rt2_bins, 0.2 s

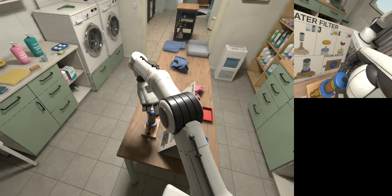R 477 410 198, 0 0 -100, -55 -83 0, 46, tips 22 31 176, 34 98 178, 9 100 178, -14 58 85, -30 57 77. Camera 13 198 817, 62 33 -71, 47 -88 0

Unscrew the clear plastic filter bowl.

0 128 128 128 128 128 135 197 128 128 128 128 128 128 128 128 128 128 128 127 128 128 127
